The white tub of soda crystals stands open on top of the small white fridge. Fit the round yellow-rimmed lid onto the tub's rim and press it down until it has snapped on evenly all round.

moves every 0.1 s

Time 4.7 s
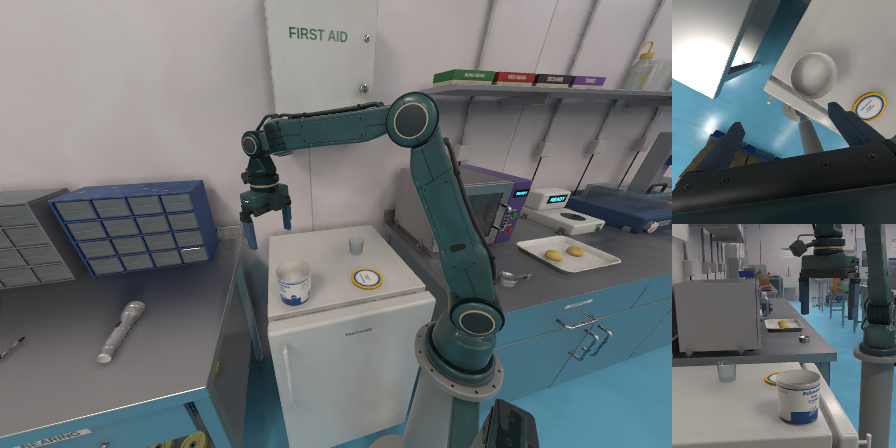C526 R462575378500600500550500586110

hold
R504502503500501500500
R511506508500502500500
R521513515500503500500
R530518521500504500500
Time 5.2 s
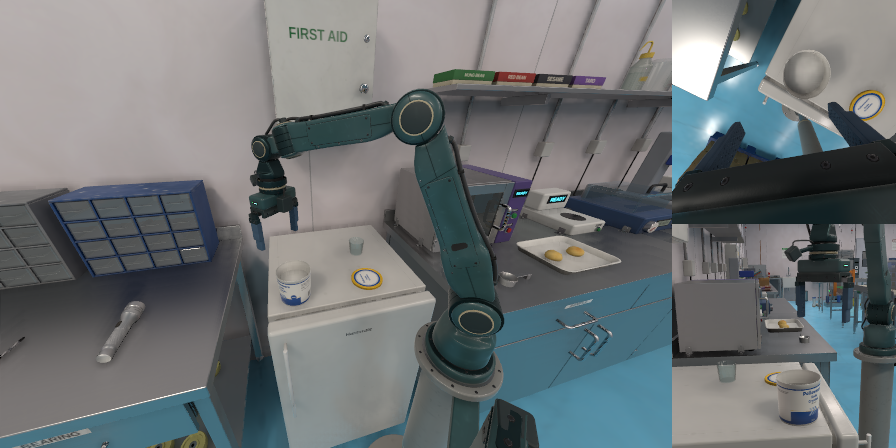C526 R468579382500600500553500585110

R537523526500506500500
R542524530500507500500
R543526531500507500500
R543525531500506500500
R543526531500506500500
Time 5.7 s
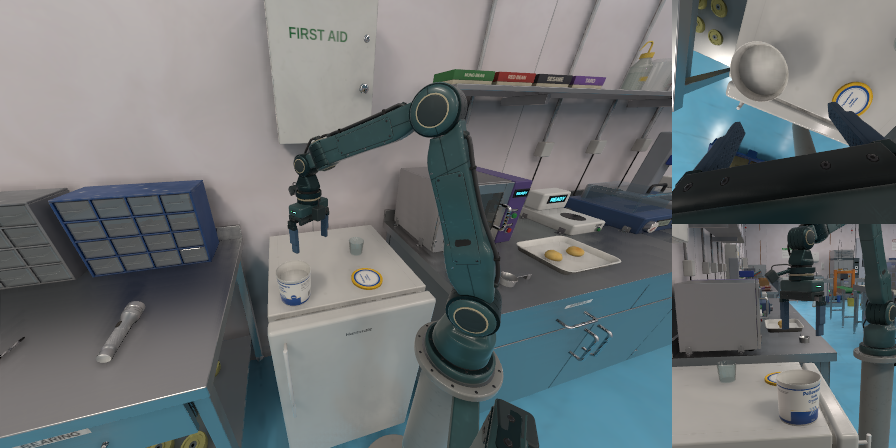C526 R487591396500600499561501579110

R544526531501507499500
R544526531501507499500
R543526531500507500500
R543527531500507500500
R543528530500507500500
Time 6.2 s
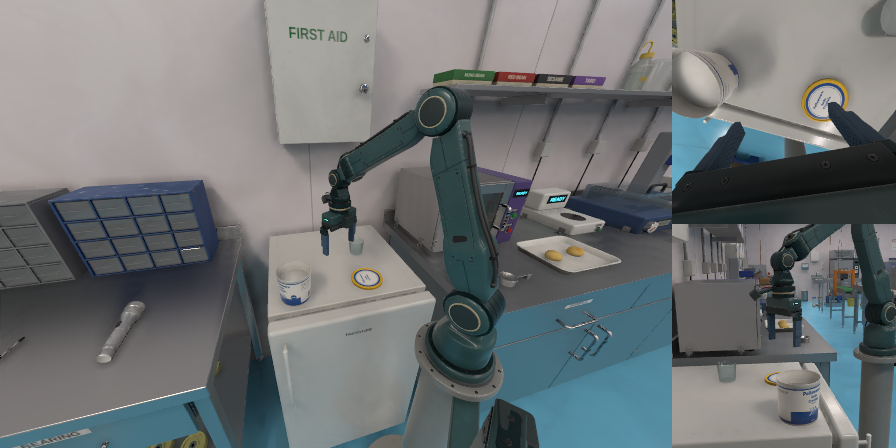C526 R508604411500600500570501571110

R540531528501506499500
R537534527501507500500
R533540524500507500500
R528545521500507500500
R519544514500505499500
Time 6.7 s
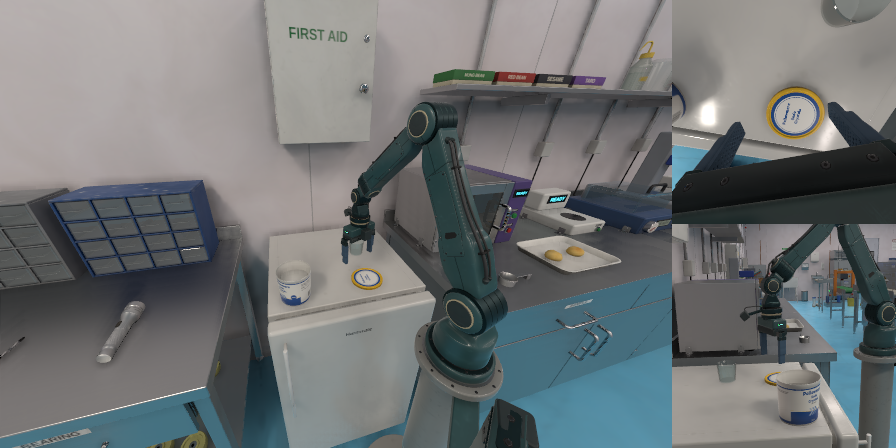C526 R524622423500600500578501563110

R512540508501504499500
R506528503
R502515502500502500500
R500504501
hold
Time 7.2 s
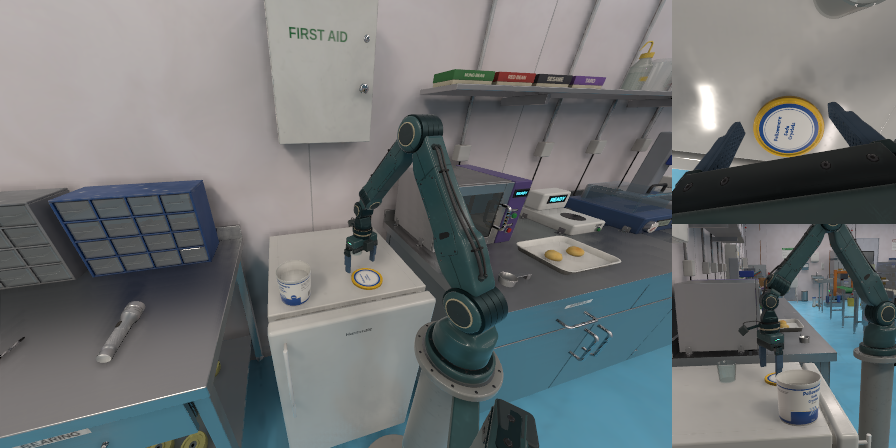C526 R527632425500600500580500560110

hold
R500501500
R500506500
R500512500
R500516500
R500518499
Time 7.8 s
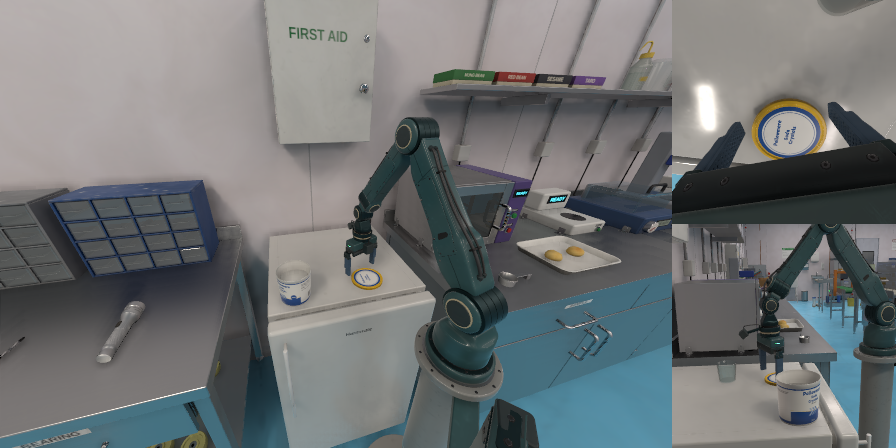C526 R527635425500600500580500560110

R500515499
R500511499
R501506497
R503503495
R504501494
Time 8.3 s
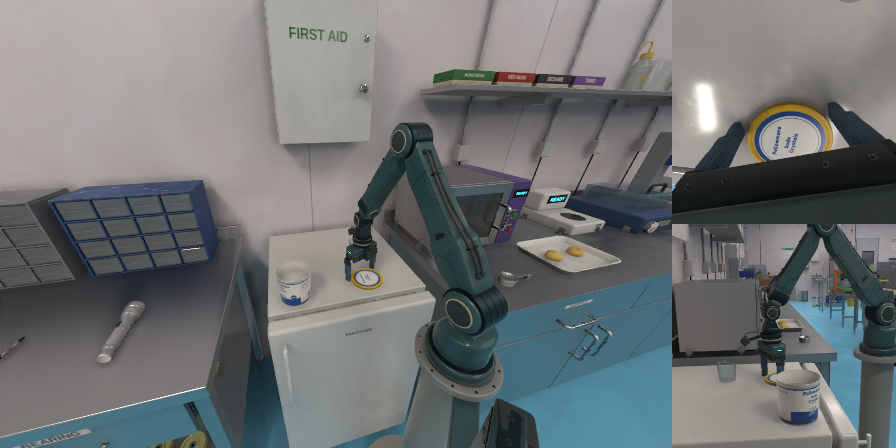C526 R527640423500600500580500560110

R504500496
hold
R501500499
hold
R500500500500500500495
R500500500
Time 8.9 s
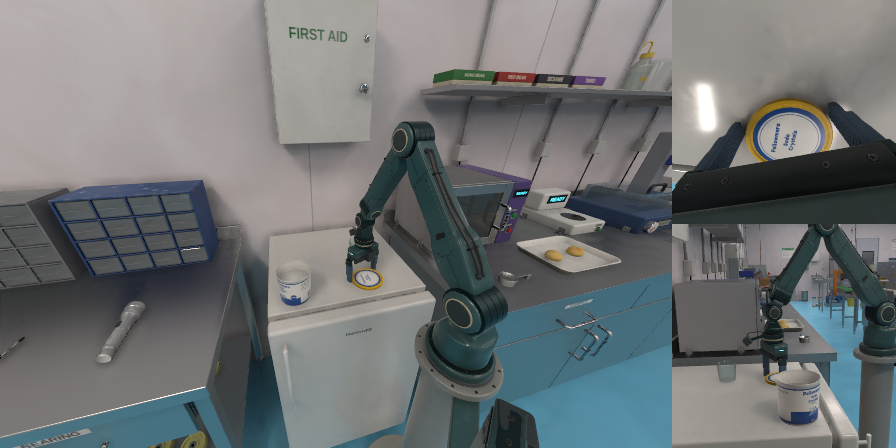C526 R528641422500600500580500560110

hold
hold
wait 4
R499491500500501500500
R496480499500502500500
R492467498500504500500
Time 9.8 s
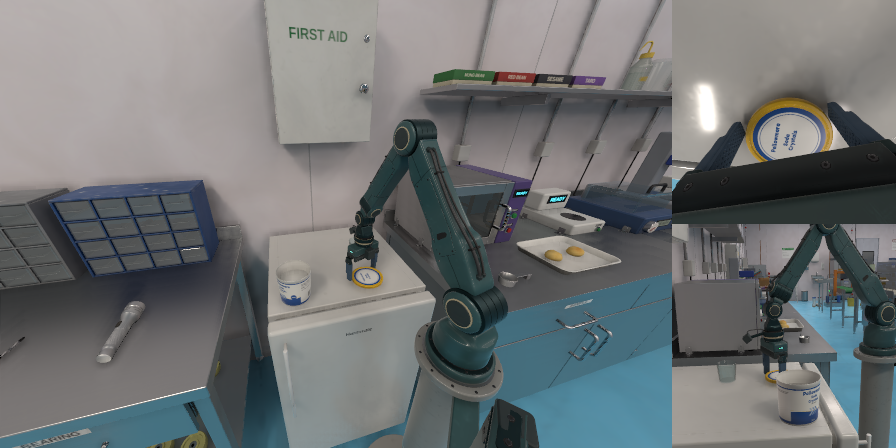C526 R528637422500600500581500559109

R487460497500505500500
R480456496500506500500
R473457495500506500500
R465462493500506500500
R459467492500506500500
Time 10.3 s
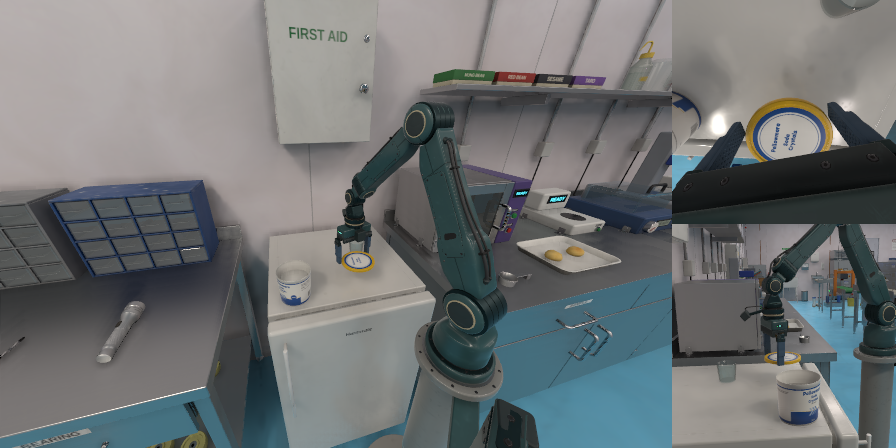C526 R517618420500600500586500551109

R454475491500507500500
R453480490500506500500
R459486491500505500500
R469490493500504501500
R482495497
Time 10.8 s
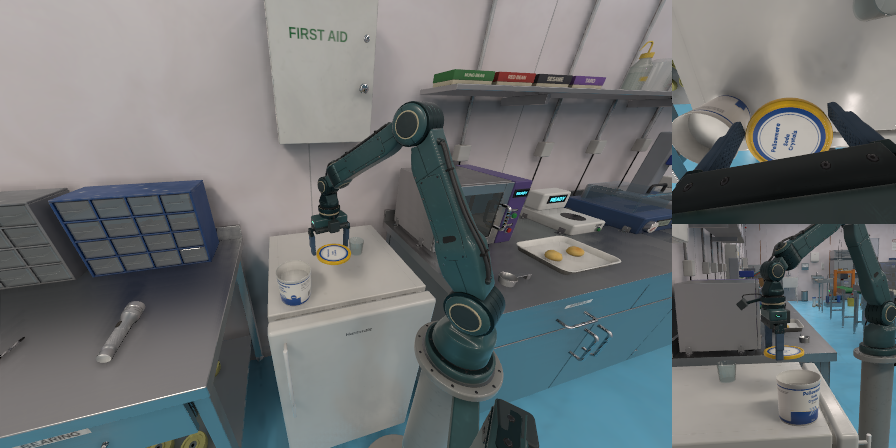C526 R498609416501600501590499544109

R492498499
hold
R499500500
hold
hold
R492501496499500499500
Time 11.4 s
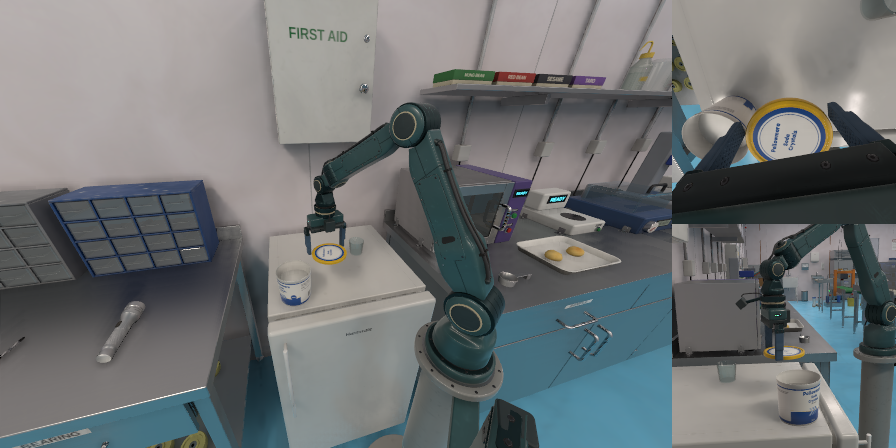C526 R495608415500600500591500542109

R483501492
R471502488499500498500
R465503485498500497500
R458504482498500497500
R457503481498500497500
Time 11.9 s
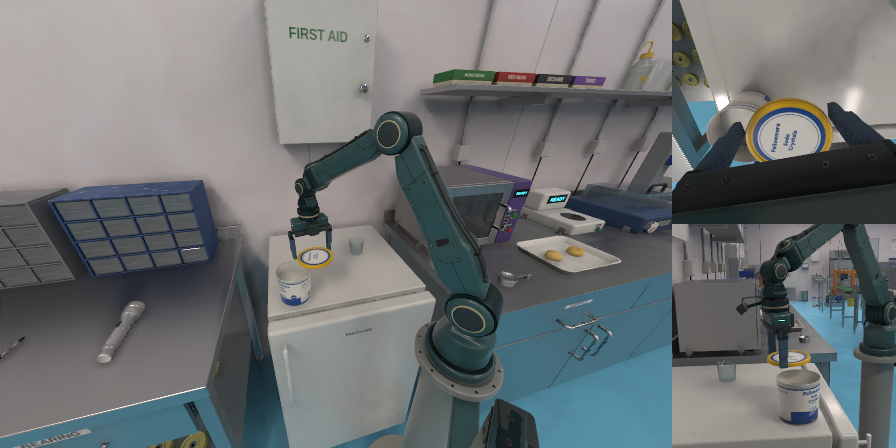C526 R482609410504600498591498542109

R458503482498500498500
R463503484498500498500
R474506489
R484509493499500499500
R494511498
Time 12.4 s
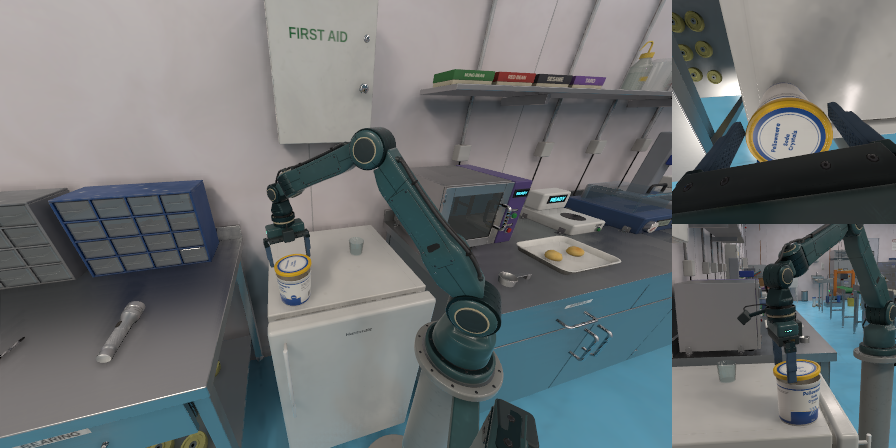C526 R466611403507600496590496542109

R498510499
R502506499
R503503498
R504500498
R504500498
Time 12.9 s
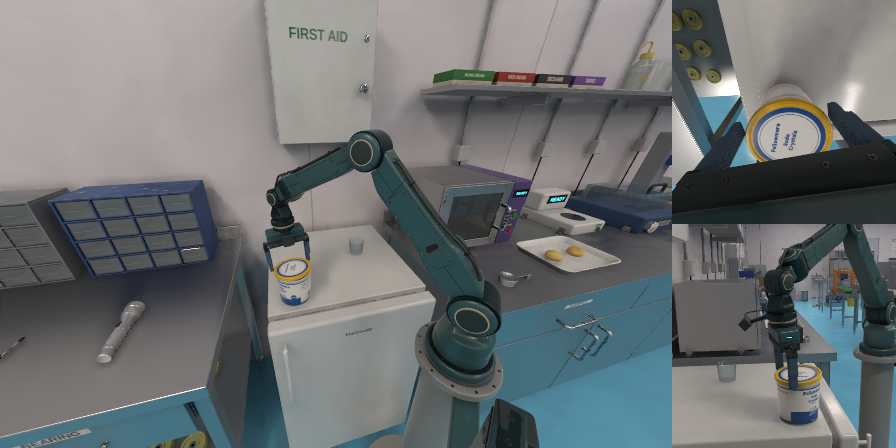C526 R467614402507600495590496542109

R504500498501500502500
R503501498503500504500
R502502499503500505500
R501502499503500504500
R500501500502500503500
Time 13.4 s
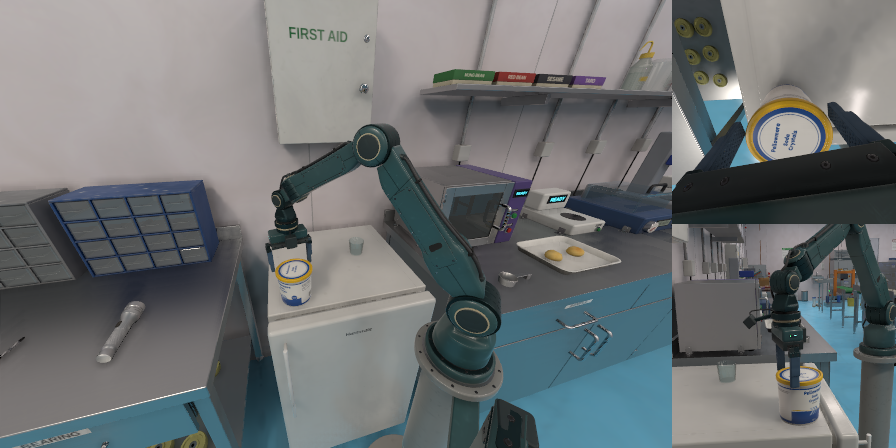C526 R468615402501600499591500542109

hold
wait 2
R500500500500500500510
hold
R500499501
R499498503
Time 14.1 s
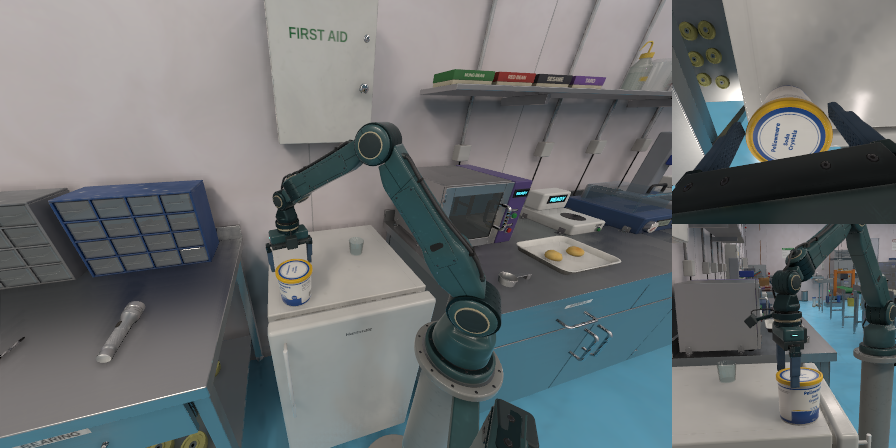C526 R468615402500600500591500542110

R498495504
R499491503
R501491497500500500480
R505494489
R508499483
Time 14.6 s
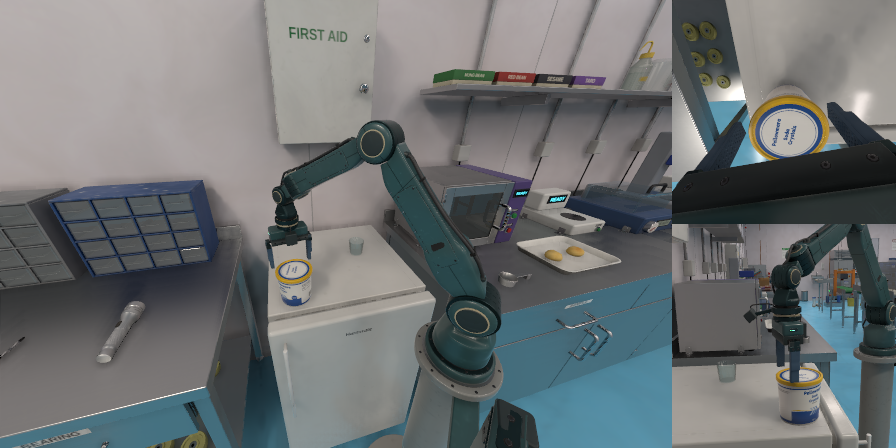C526 R468611401500600500591500542098

R509500481
R507501485
R504502490
R502503496
hold
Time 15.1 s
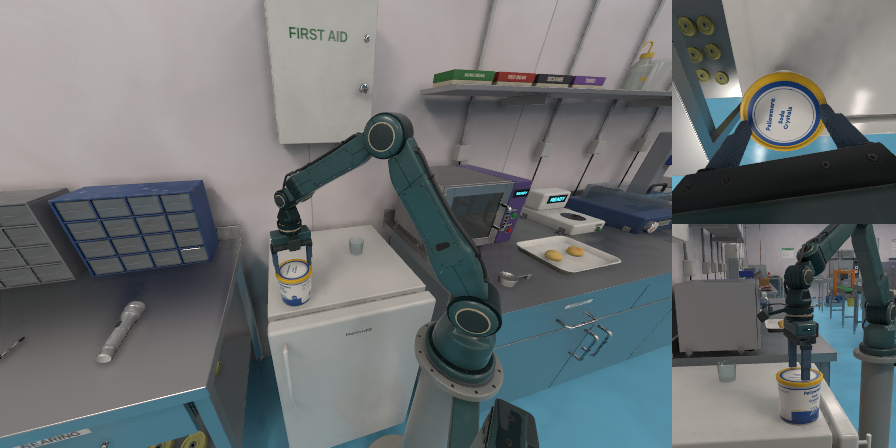C526 R471612395500600500591500542090

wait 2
R500503500
R500506500
R501508500
R501510500
R501513499
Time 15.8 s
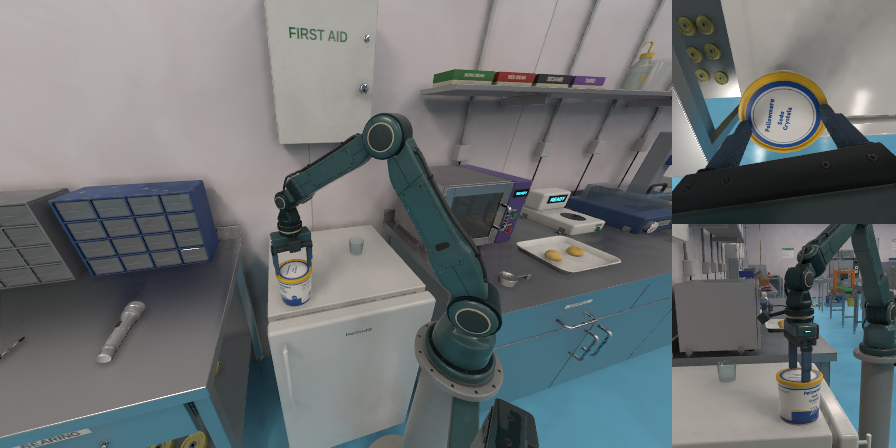C526 R471613395499600500591500542090

R502515499
hold
hold
R502501499
R501487499499500499520
R503469498
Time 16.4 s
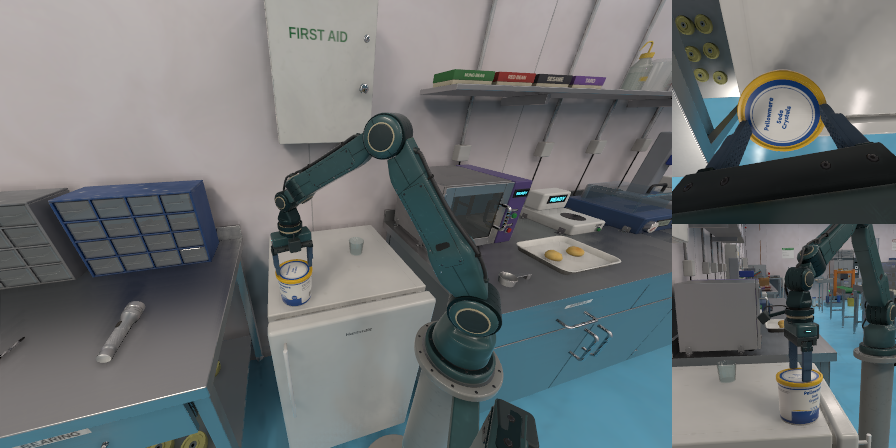C526 R471612395500600500591500542090

R504453498
R510448494
R514451492
R516461490
R514471491
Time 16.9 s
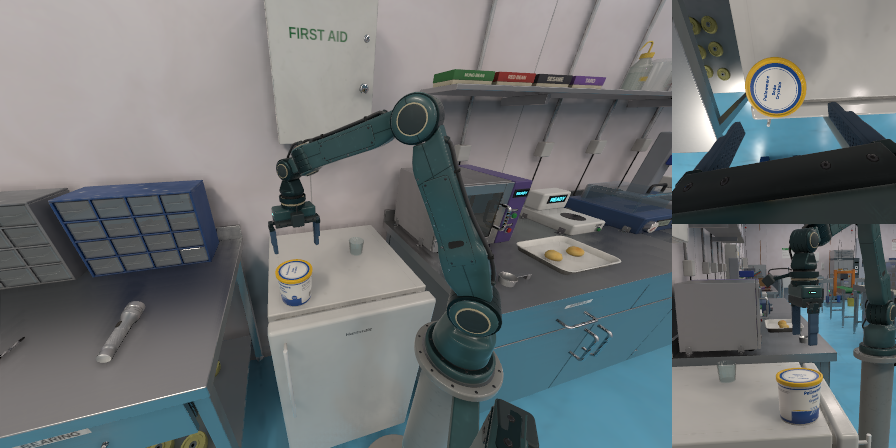C526 R476590392500600500591500542110

R509484494
R504493498
hold
hold
hold
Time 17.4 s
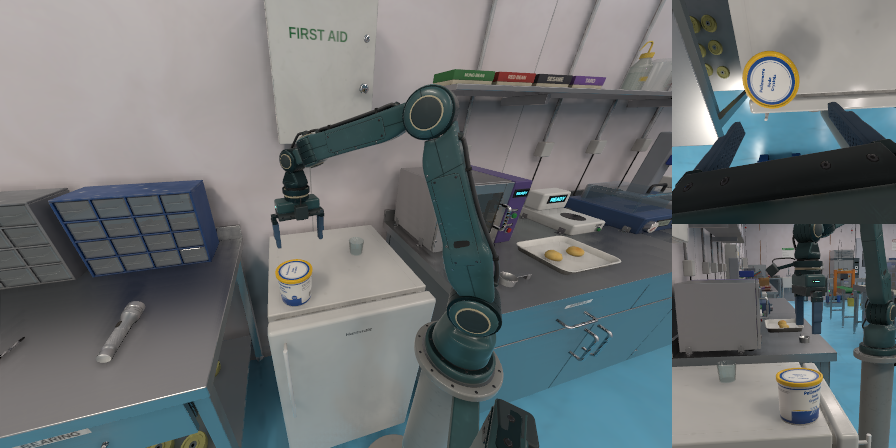C526 R478586390500600500591500542110

hold
hold
hold
hold
hold
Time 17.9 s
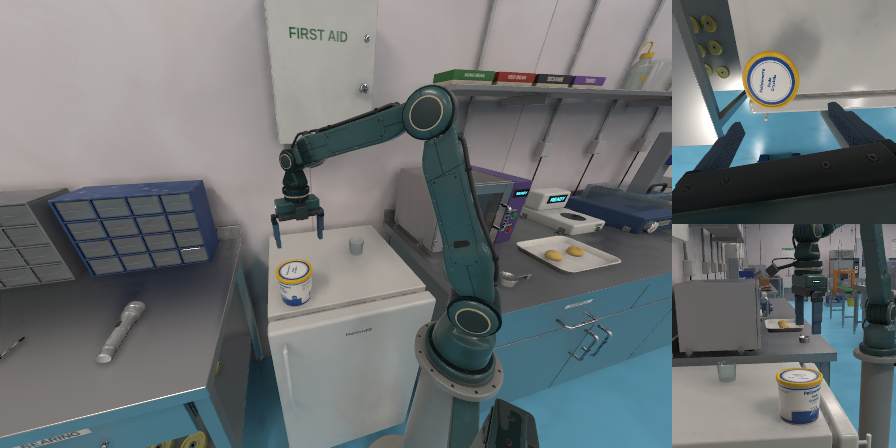C526 R478586391500600500591500542110

done
